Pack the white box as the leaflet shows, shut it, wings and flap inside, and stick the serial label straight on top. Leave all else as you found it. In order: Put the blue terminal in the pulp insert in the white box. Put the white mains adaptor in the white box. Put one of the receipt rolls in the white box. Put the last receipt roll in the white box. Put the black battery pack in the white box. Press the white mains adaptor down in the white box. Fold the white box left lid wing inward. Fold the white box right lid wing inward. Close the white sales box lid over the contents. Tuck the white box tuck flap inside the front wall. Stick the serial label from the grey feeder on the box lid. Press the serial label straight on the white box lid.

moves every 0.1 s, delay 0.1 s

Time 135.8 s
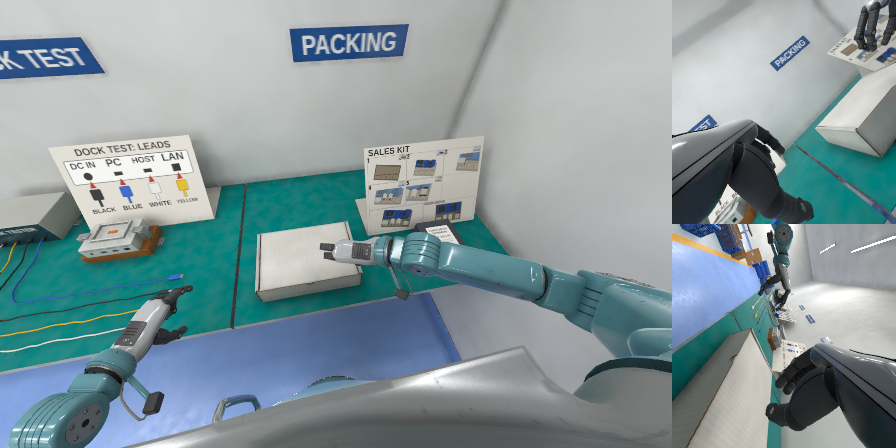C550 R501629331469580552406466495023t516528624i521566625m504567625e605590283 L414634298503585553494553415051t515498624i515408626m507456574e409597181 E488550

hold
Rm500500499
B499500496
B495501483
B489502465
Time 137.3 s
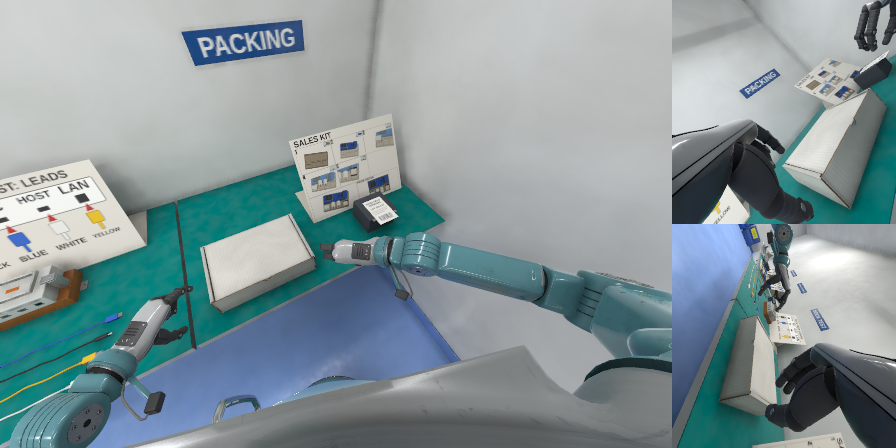C550 R501629331469579552406466495026t515526624i521567625m504568625e605590283 L414634298503585553495553415051t515498624i515408626m507456574e409598182 E488550

hold
R503500502500500501500
R519501512497502507500
R537502523494504513500
R547505527494508515500
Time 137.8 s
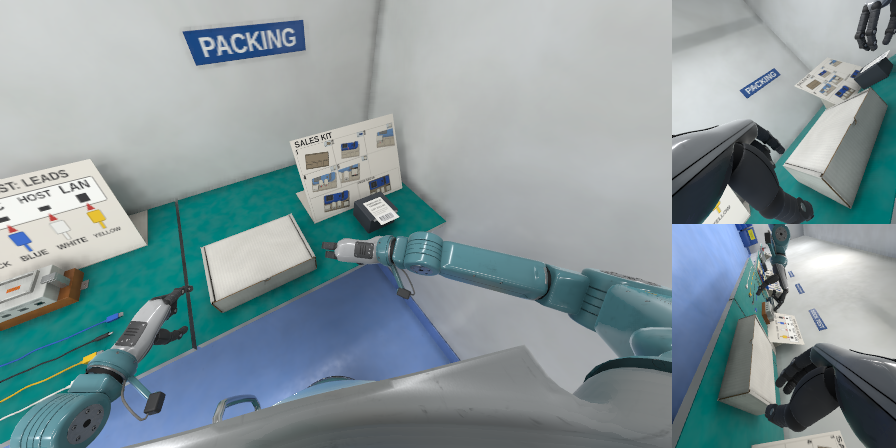C550 R504629333466579551407462496026t515526624i521567625m504568625e608588283 L414635298503585553495553415051t515498624i515408626m507456574e410598182 E488550

R549508527496510515500
R547511522497511515500
R545513519499512514500
R543517515500513513500
R542517514500515512500
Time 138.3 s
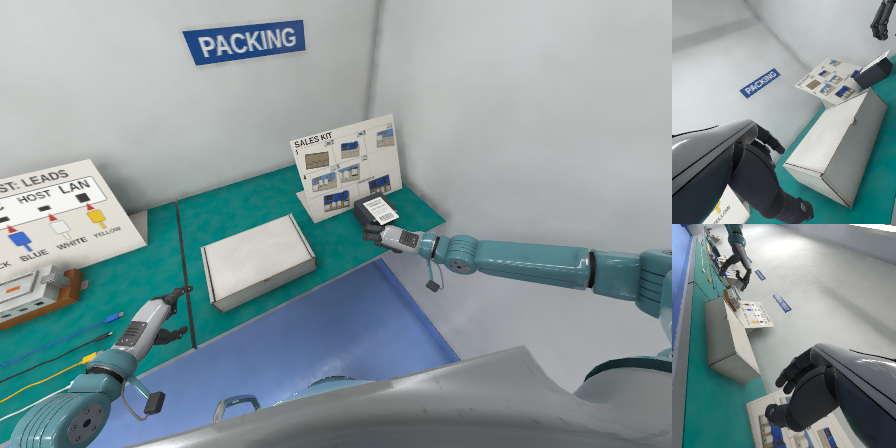C550 R528634346454571553422439515026t515526624i521567625m504568625e617574282 L414634298503585553495553415051t515498624i515408626m507456574e409598181 E488550

R540518513500515512500
R536519514501515512500
R531518516501515512500
R525517518500514512500
R517515521500514512500
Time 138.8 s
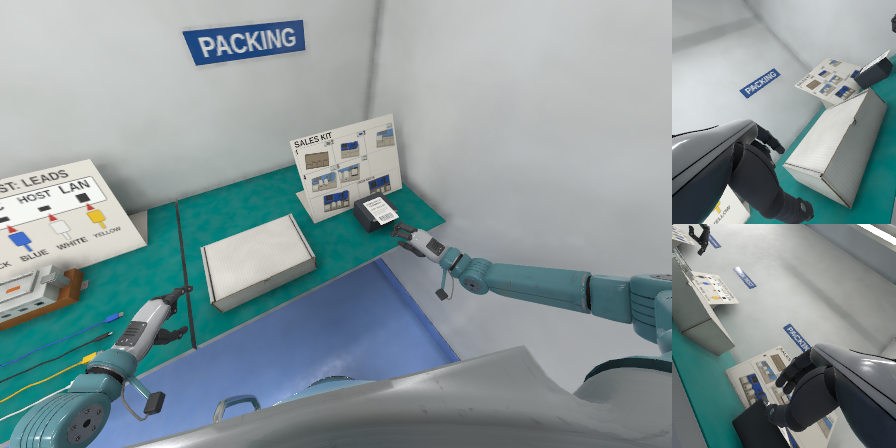C550 R550644355455559567448422534026t515526624i521567625m504568625e614584277 L414634298503585553495553415051t515498624i515408626m507456574e409598182 E488550

R509514524499514513500
R497512528499512513500e471524511
R488508530499510513500
R488504520499507508500
R495502507
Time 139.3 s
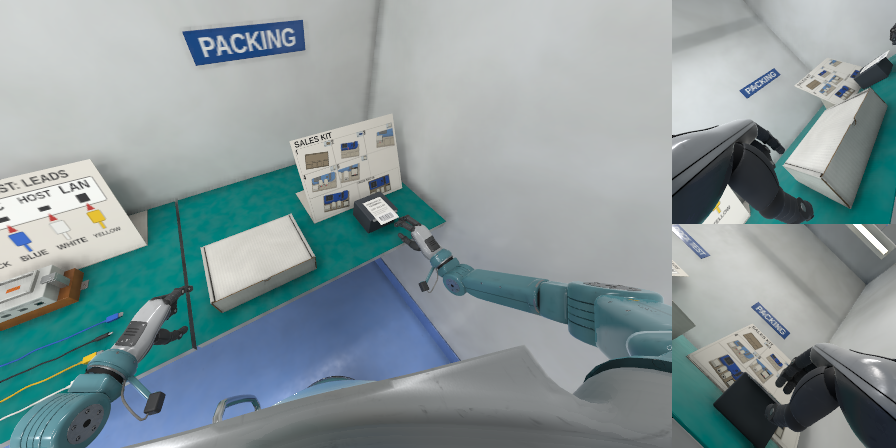C550 R552649368457550575474414543026t515526624i521567625m504568625e603594281 L414634298503585553495553415051t515498624i515408626m507456574e409598181 E488550

R499500501
hold
hold
hold
hold
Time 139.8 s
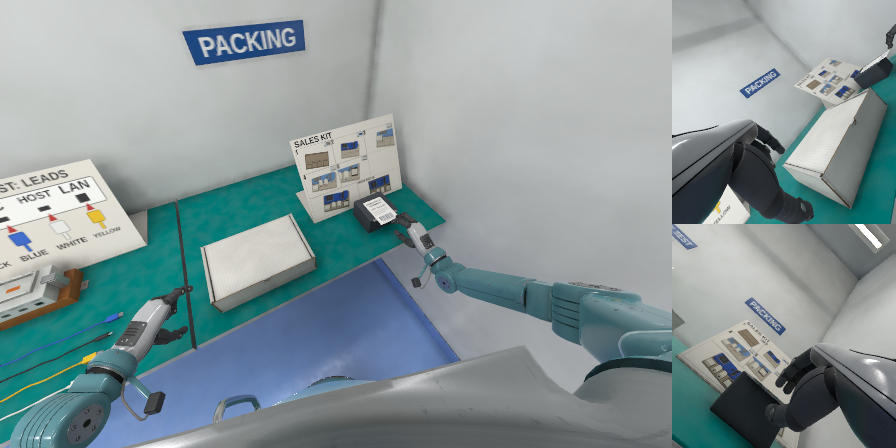C550 R551649370458550576477413544026t515526624i521567625m504568625e601595281 L414634298503585553495553415051t515498624i515408626m507456574e409598181 E488550

R497500506t500502500i500498500m500498500
R494500512500499500500t500504500i500496500m500496500
R492499515t500504500i500496500m500496500
R492499515t500501500i500499500m500501500
R492499514t500505499i500497499m500499500
